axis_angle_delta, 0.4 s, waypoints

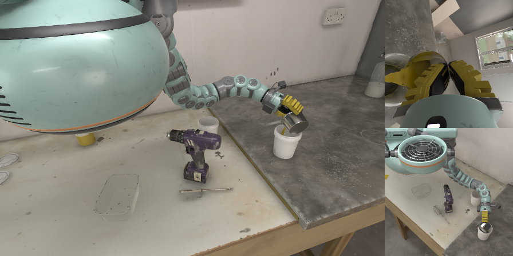R 484 -392 202, -16 -94 -31, -30 -25 92, 1. Camera -262 -395 575, 73 43 -54, 48 -88 -5

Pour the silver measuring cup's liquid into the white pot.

position: 1.6 1.2 0.3; rotation: -0.63 0.78 0.00 15.4; gripper: 0.0
